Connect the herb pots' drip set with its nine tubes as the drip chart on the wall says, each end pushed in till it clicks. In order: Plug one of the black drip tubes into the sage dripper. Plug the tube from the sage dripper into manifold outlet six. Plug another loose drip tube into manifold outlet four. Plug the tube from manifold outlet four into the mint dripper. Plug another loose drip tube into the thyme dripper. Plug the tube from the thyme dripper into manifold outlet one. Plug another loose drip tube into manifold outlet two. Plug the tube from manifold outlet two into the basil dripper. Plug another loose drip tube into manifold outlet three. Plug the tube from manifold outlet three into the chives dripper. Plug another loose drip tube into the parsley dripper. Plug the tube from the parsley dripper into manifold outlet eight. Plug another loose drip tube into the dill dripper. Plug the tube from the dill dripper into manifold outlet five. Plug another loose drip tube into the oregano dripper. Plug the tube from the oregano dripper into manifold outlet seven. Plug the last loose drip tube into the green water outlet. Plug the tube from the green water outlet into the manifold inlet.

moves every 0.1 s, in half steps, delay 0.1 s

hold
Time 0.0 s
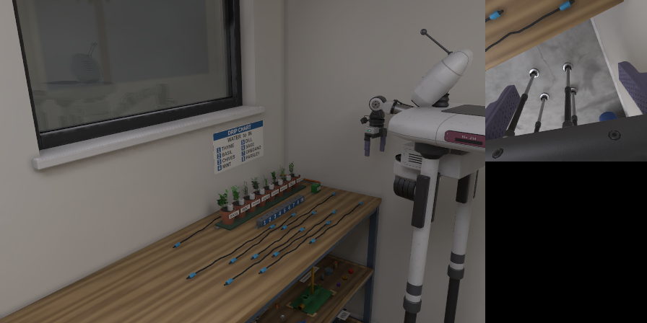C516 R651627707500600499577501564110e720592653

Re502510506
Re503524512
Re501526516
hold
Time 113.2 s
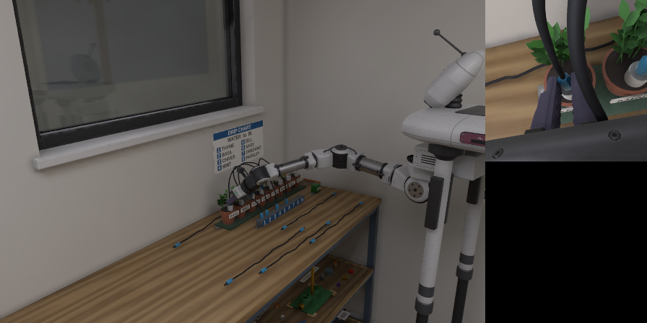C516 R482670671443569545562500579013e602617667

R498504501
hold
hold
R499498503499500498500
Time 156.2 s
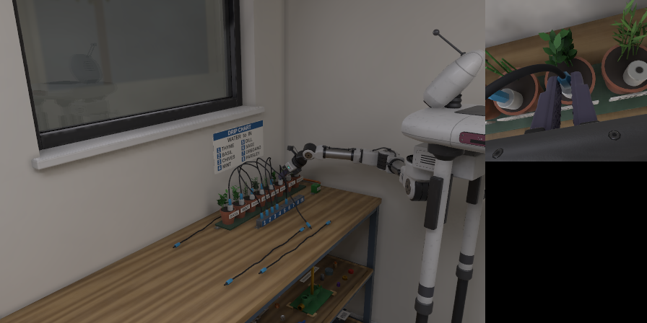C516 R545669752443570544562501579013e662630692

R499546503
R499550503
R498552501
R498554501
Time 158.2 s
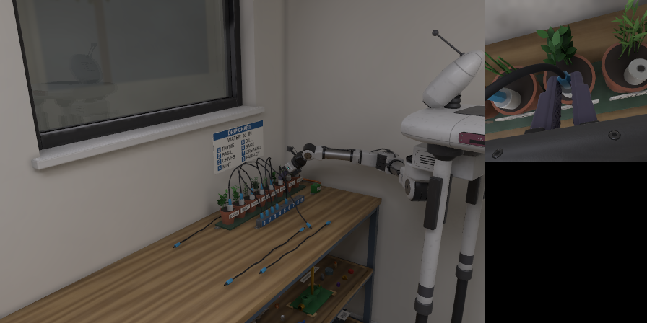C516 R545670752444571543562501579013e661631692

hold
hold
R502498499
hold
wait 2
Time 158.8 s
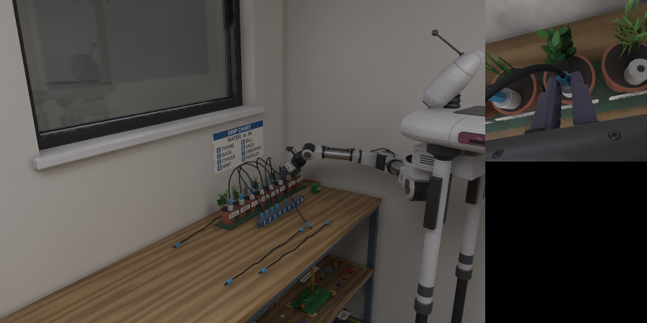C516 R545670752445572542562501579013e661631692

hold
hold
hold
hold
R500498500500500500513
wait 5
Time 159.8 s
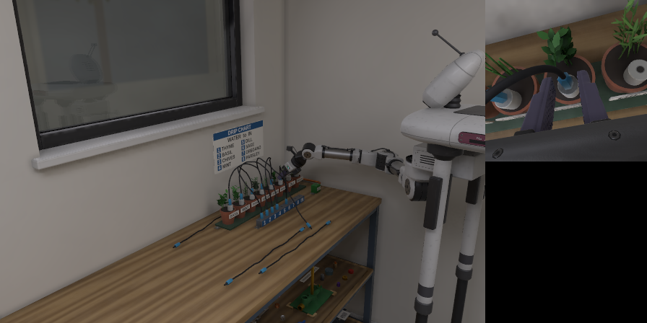C516 R545670752445572542562501579026e661631692

R503502498
R511496491
R524490482
R543484467
R562484452500500500503e577488497
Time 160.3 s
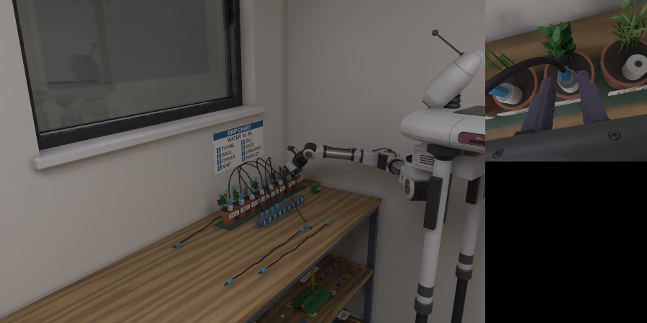C516 R547669750445572542562501579026e664631692

R579486438e595486492
R589488428499500498500e603490484
R592490422497500495500e601492478
R588496420493502493500e585486477
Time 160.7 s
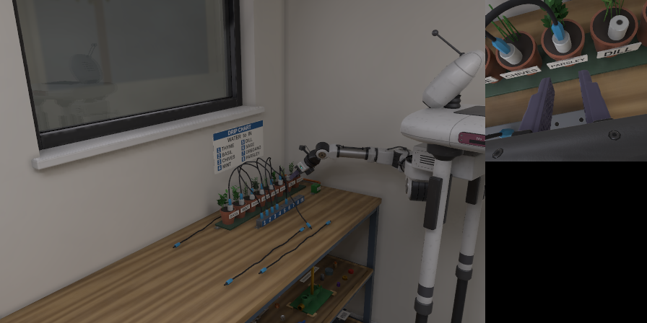C516 R562665739445572543562501578029e681629690

R574498417488506486500e557470481
R559500415480510477500e527458489
R535504412473514470500e482450502
R515506411467518465500e446448512
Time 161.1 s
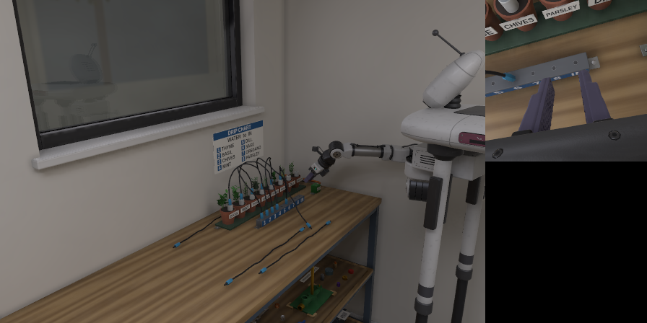C516 R577664722453579539565501576029e694624686

R498512410462520461500e418456518
R487516412457520461500e408466518
R477520412457520464500
R473522412457520464500
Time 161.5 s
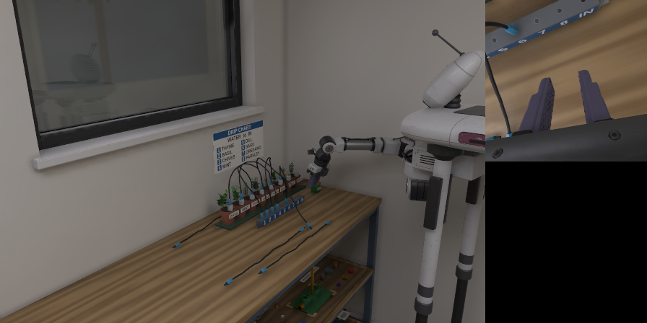C516 R578667705479595522575501567029e681615689

R470522412456520467500
R469524415454520468500e404516504
R469524415454520471500e413522500
R471526416452520472500
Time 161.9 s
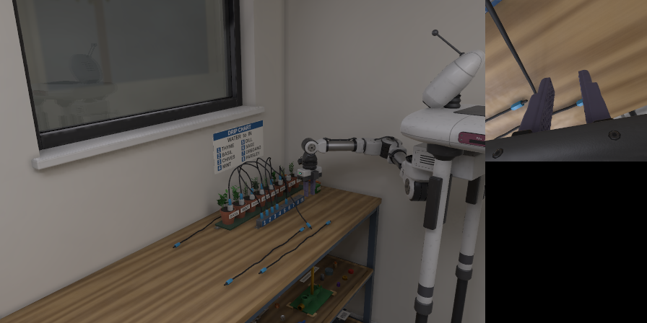C516 R573671687504600493583501555029e661616691

R475532423452520475500
R482540433453520476500
R489544447458518480500
R495542460466514484500
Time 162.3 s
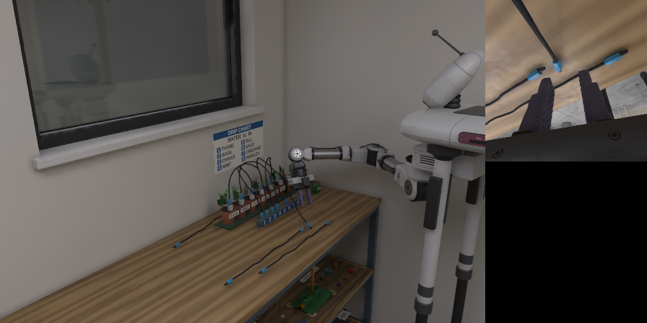C516 R568678670520587456591500541029e646629690

R499534477474510491500
R502526489484506494500
R502514496491504497500
hold
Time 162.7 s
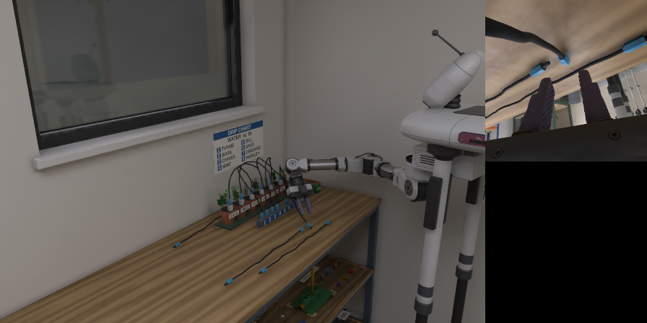C516 R567685665522578441594500535029e644636690

hold
hold
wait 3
R498498501
hold
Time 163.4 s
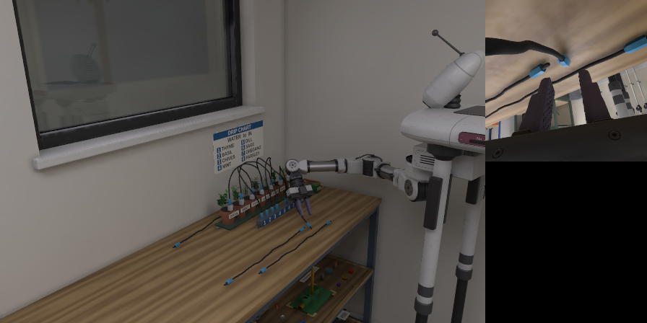C516 R567685665522577440594500535029e644636690

hold
hold
R501504494509498503500e507484503
R505508489519494507500
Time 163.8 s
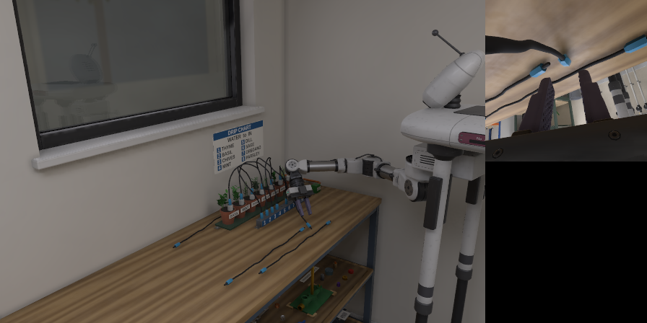C516 R567685665522577440594500535029e644636690

R508516483527490511500
R508524480529490512500
R508532480524492511500
R508536483513496506500
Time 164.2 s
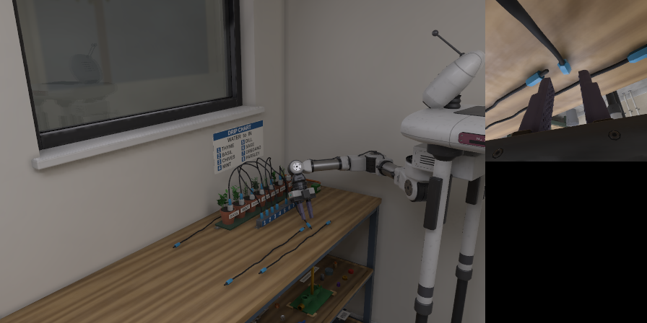C516 R569689661519589458591500541029e648632691

R505530489506498501500
R501520494
R501508497
hold
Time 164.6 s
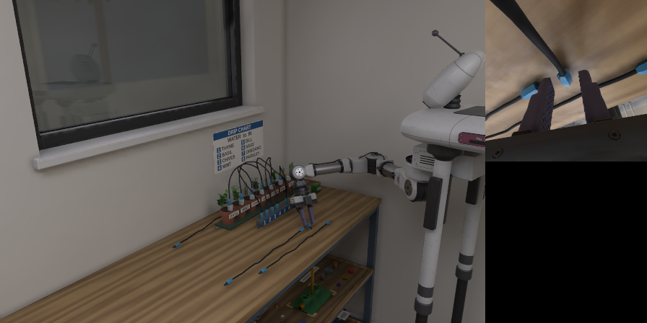C516 R569694660518590461591500542029e649634691

R500500500
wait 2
R500502500
R498504501
R499504503500502500500
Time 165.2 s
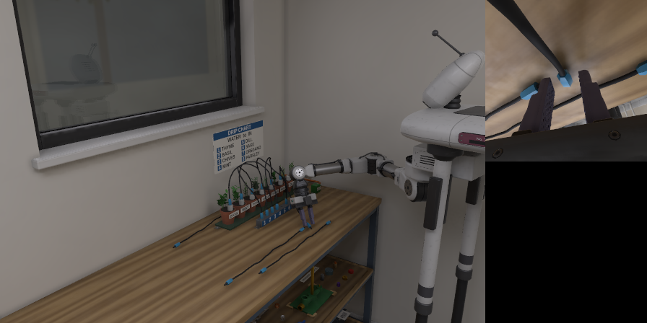C516 R569694659518590461591500542029e649634691

R499504503
hold
hold
R499500498498500501471
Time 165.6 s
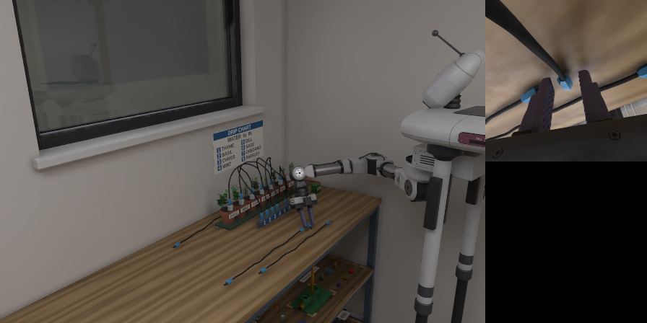C516 R569695660518590460591500541029e649635691

hold
R500500500
hold
hold
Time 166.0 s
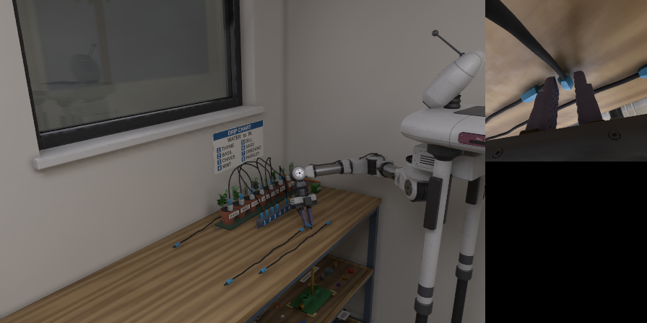C516 R569695660518590460591500541014e649635691

hold
R500498500
R500484500
R500466500e498474501
R500456500
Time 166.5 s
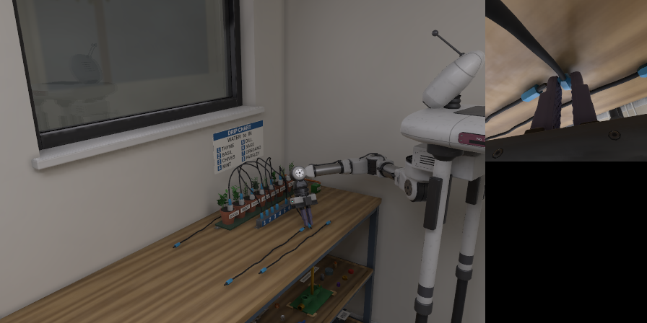C516 R569694660518590460591500541013e649635691

R500456500
R500472500
R500490500
hold
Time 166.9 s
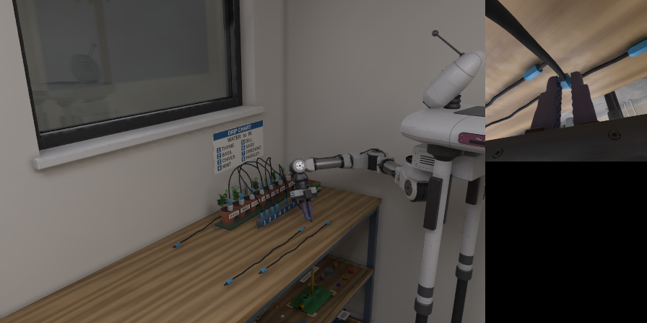C516 R569686660518590460591500541013e649630691

hold
hold
R500492507507498503500
R501484516513494506500
R504472528521490510500
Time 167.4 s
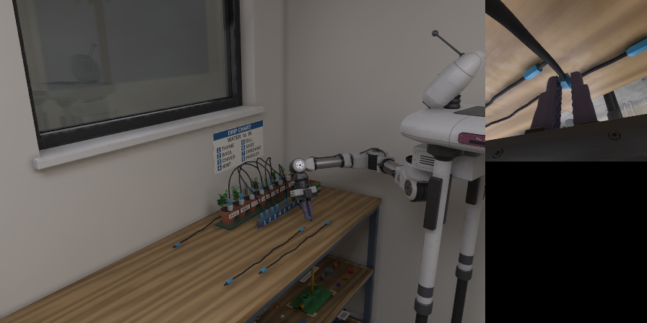C516 R569685661517591462591500542013e649629691

R505466540529488514500
R507464558538484520500
R509468571543480524500e546452501
R508478581545478528500e559456499
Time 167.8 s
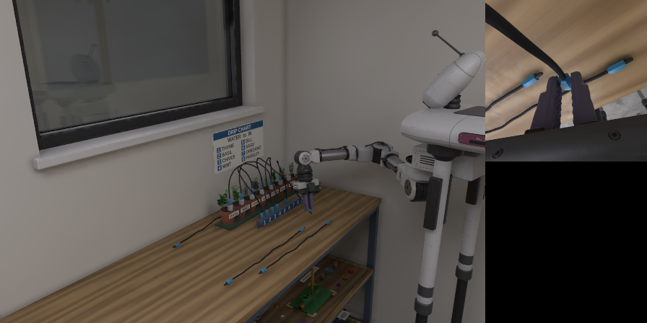C516 R570679670508598484586501551013e654622691

R509488585546480529500
R511498589544480530500
R511498592543480532500
R511502592541478535500
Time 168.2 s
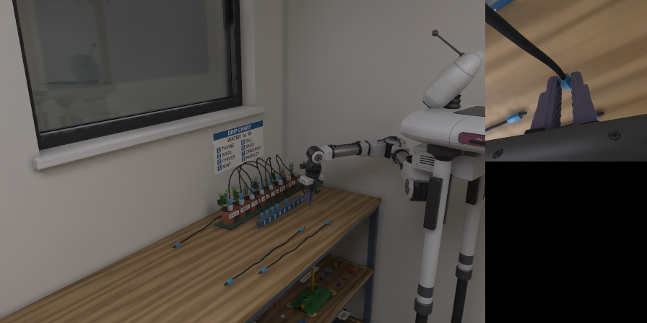C516 R572676690484597518577500564013e671616691

R511500592539478537500e593522488
R509502590537480538500e593532484
R505502586535482534500
R496506580527484530500
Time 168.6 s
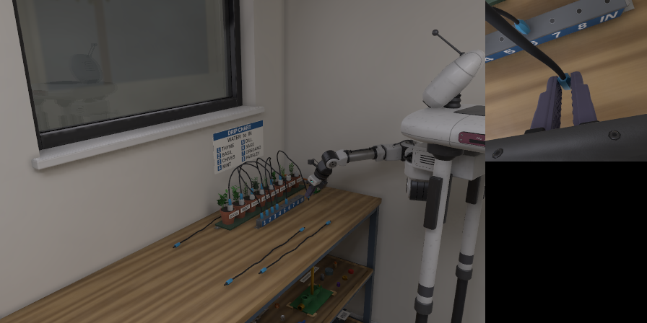C516 R574677706460584536568501573013e685620689

R483506572521488524500
R469510562513492516500e497532502
R458512552508496509500
R454512543
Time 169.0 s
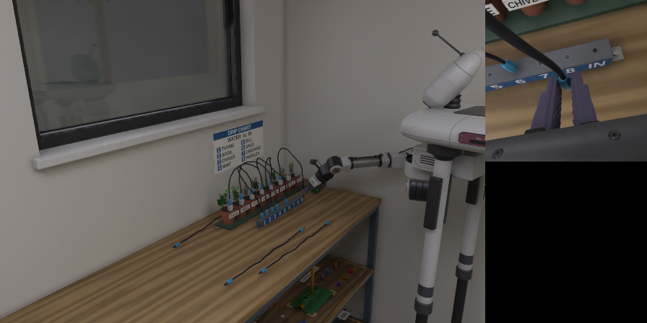C516 R569678720445572543562500579013e692629687

R459512532
R471508524e465500509
R481504515
R490502507
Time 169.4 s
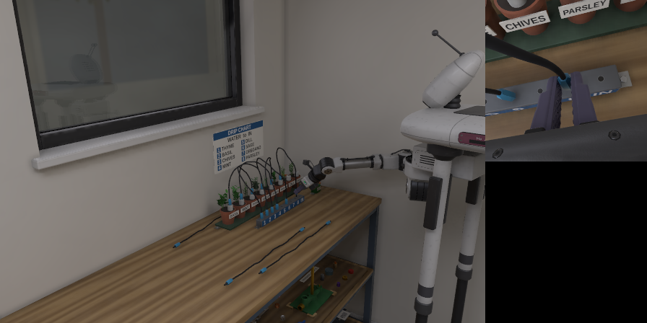C516 R562681726445571543562500579013e684631690

R497500502
hold
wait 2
R500504500
R500510500499500503500
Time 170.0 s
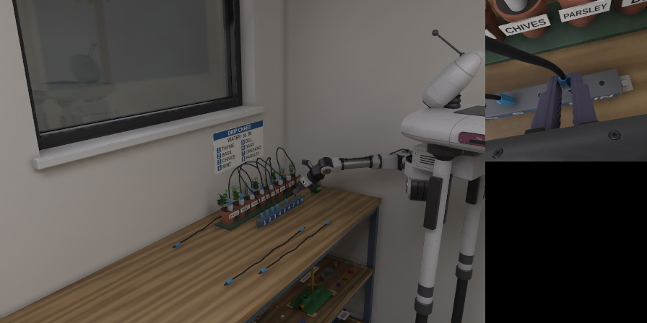C516 R561681726445571543562500579013e683631690

R500518500
R500522500
R500522500
R500522500
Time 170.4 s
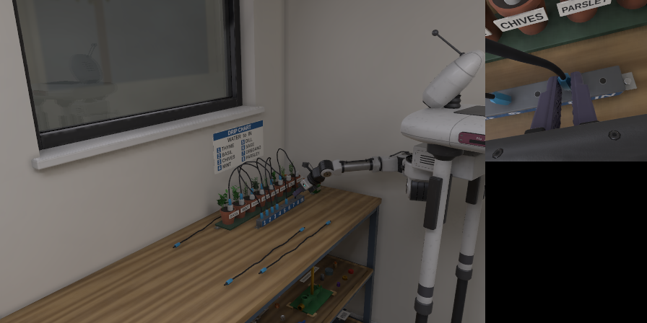C516 R561684726444571543562501579013e684634690

R502526499
R500530500
R500532500
R500536500
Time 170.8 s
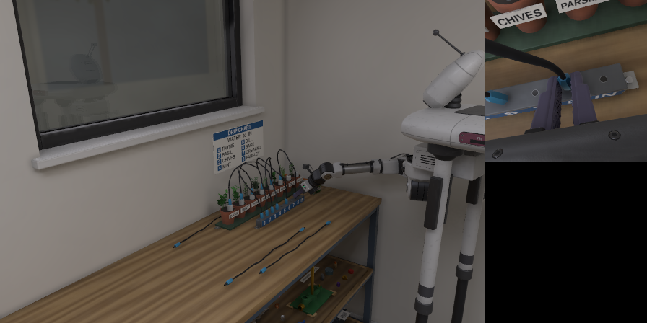C516 R561686726443569544562501579013e684636689

R500540500
R500536500
R500540500
R500544500
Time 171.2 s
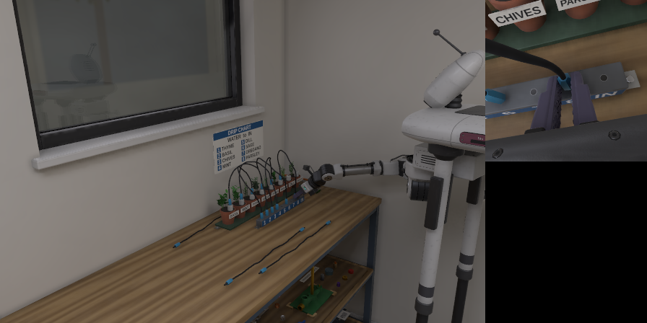C516 R561687726442568545561501579013e684638689

R500548500
hold
R500548500493502493500
hold
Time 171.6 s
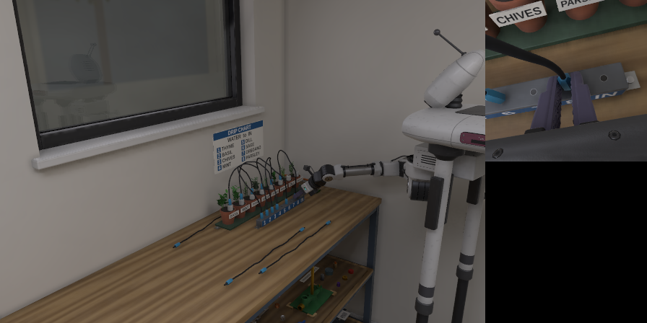C516 R561687726441567545561500579012e685639689

R500550500
hold
hold
R500548500
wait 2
R500534500
R500518500
R500508500
R500498500
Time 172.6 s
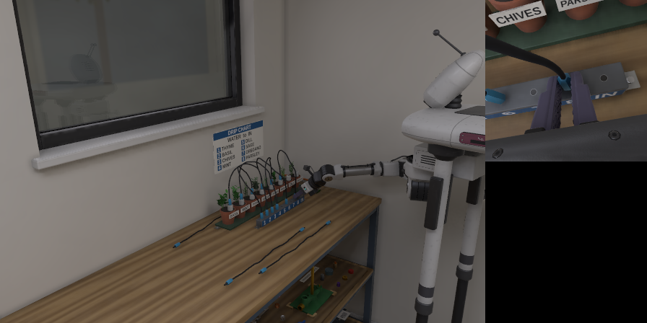C516 R561687726442569544562501579013e684638689

hold
hold
hold
R502498499500500500513
hold
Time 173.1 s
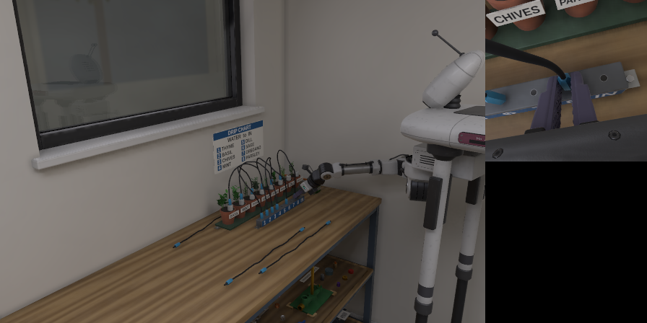C516 R561687727444571543562501579012e684637689

hold
hold
R500500500
hold
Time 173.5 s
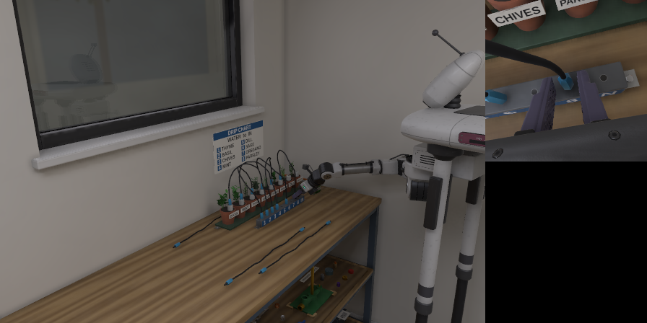C516 R561686726444570543562501579025e684637689

R505496497
R514490488
R524480479498498497503e524474496
R532470469497494495500
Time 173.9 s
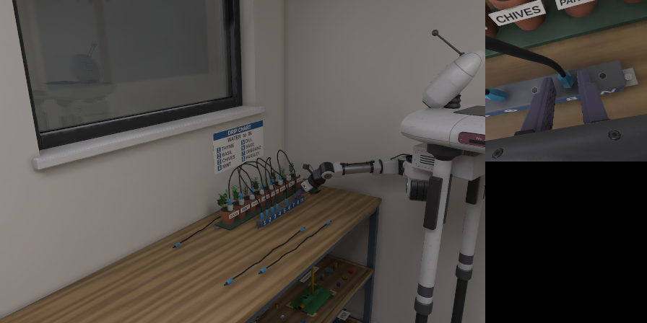C516 R563685725444571543562501579025e686635689

R536462457493488490500
R538458448489480483500
R533458445485472474500
R524460443483466468500
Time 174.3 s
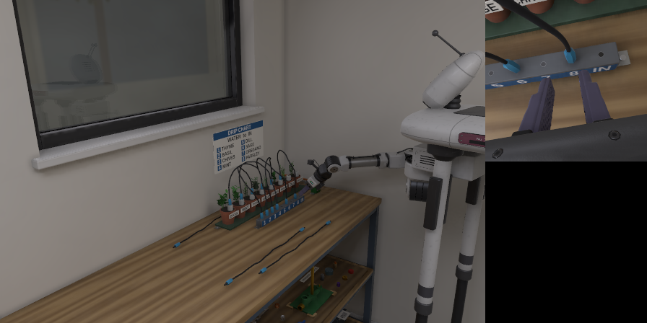C516 R569678718446576536556500583028e691628687

R519466442483460463500e477434501
R513472441483458461500
R513478441485458460500
R514488438489458459500
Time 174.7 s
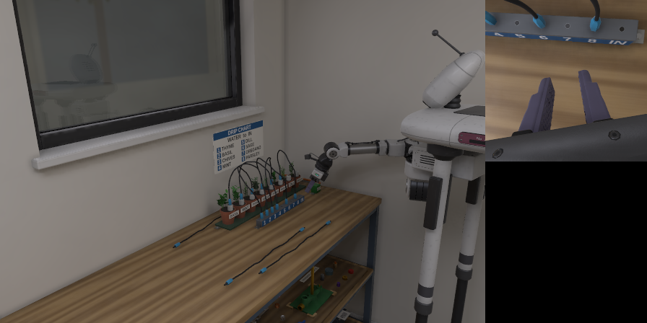C516 R574670705462592512529500596028e685613688

R515498437492458460500
R514506435496458457500e436468504
R514512435498460458500e432466502
R514514435503460457500
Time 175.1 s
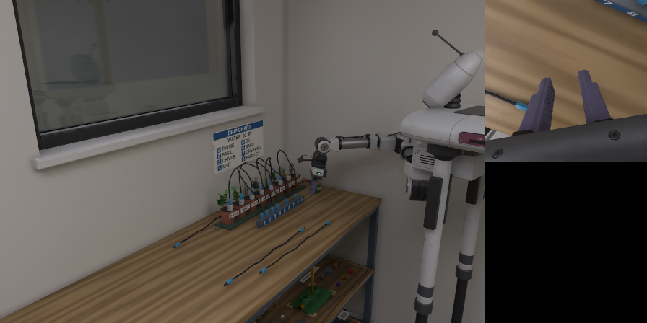C516 R577670693485599500503500600028e677609689

R515514432506460458500
R515514432508460458500
R516514434512460461500
R516514434515460461500e421474486
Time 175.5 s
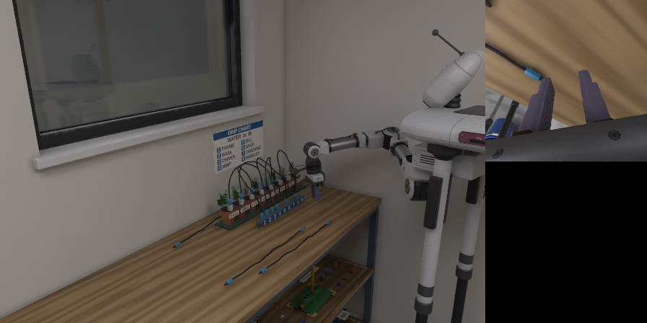C516 R581673678517598505471500596028e658603688

R517514436516460463500e415474480
R515514437519460463500e412480477
R515520447522460464500e411488475
R517528460524460467500
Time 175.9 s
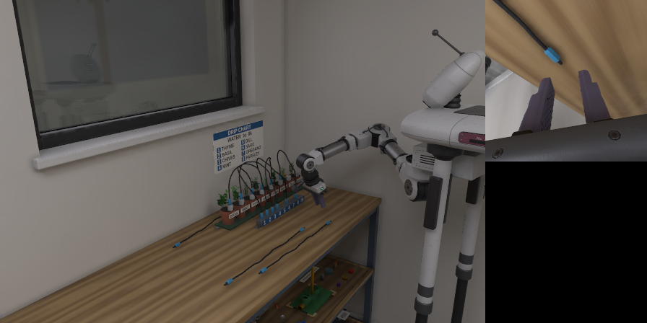C516 R584675667535591522448499586028e645599685

R516534477523462470500
R513538491522468476500
R510534501518474481500
R508526504514482488500
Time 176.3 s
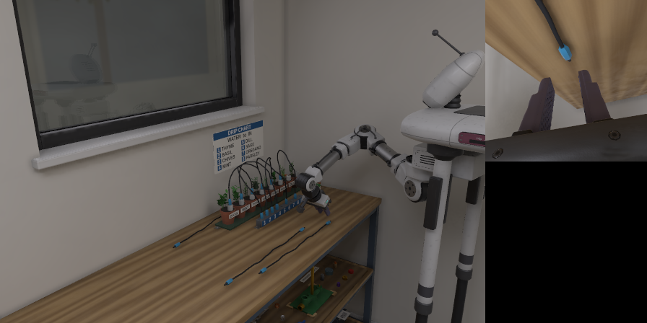C516 R587683662544575549426500567028e628600680

R505516504508490494500
R501508502503496498500
hold
hold
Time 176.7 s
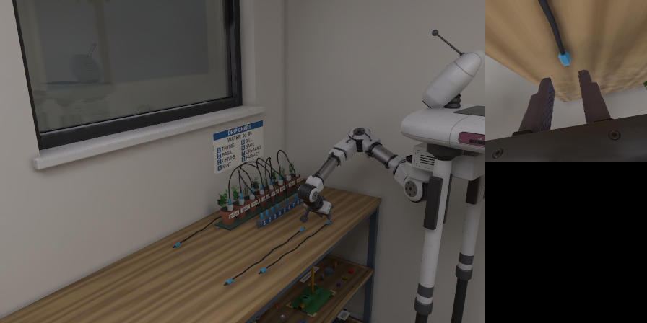C516 R588685662544570556421500562028e625602679

hold
R503508505
R509518511
R515532519500502500500e511510509
R518538524e511514509
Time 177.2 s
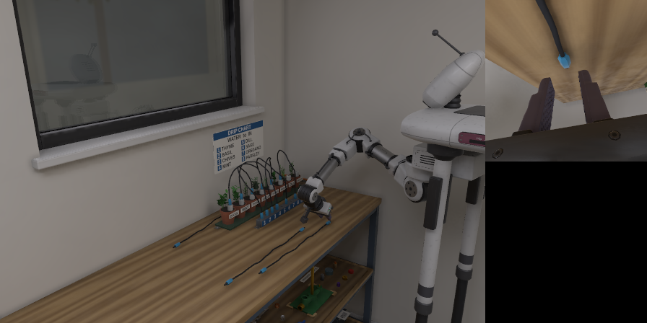C516 R589687663544570556422500562028e626602680

R516538523500502500500e512514511
R511530517
R507520510
R503512505
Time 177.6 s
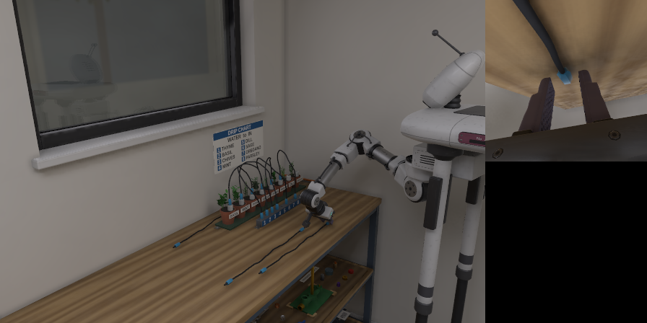C516 R592695668545571555422500563028e628606682

R502506503
hold
R501506502498502501471
hold
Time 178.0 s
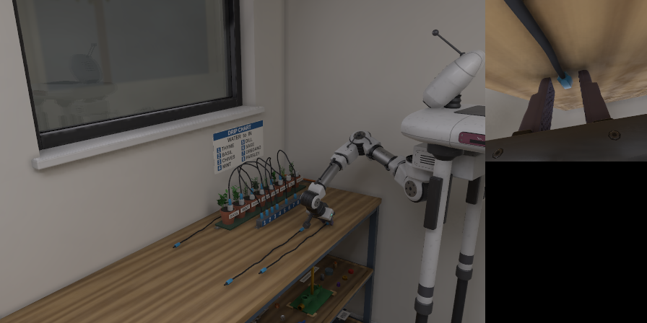C516 R592695668545570555422500563029e628606682

R501506502500500500500
hold
hold
hold
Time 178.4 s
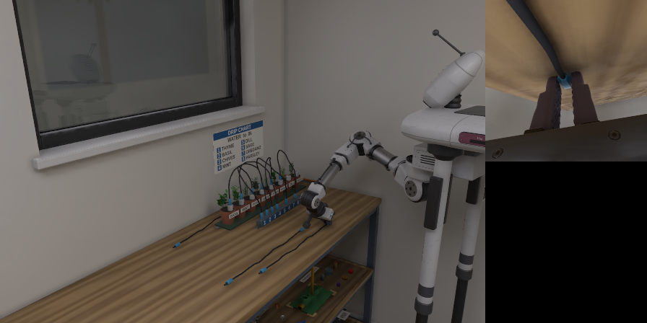C516 R593695667545570555423501563013e628606682

R501502504
R501488504
R499470503
R500456500
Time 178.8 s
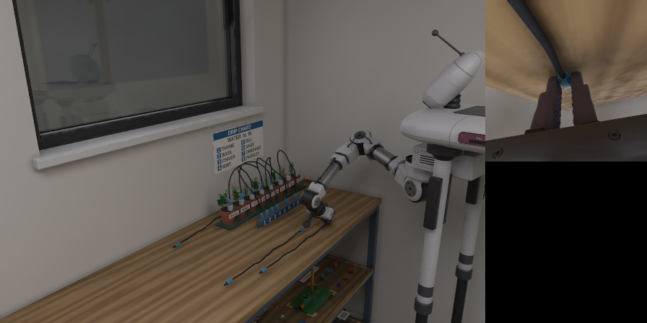C516 R592693668545571555423500563013e629605682

R501456497
R500472500
hold
hold
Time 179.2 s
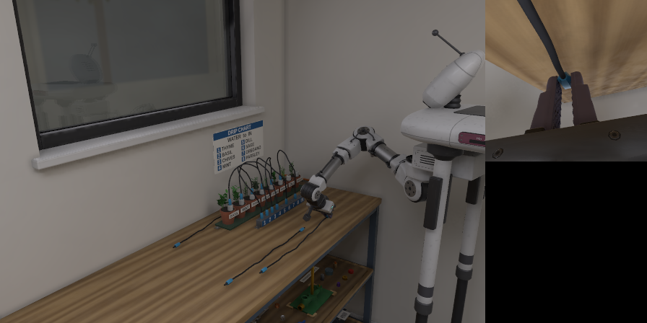C516 R592687668545571555423500563013e631601681

hold
R501494504497504502500e510488501
R501484509493510507500
R499470517486518514500
R499460524482526519500
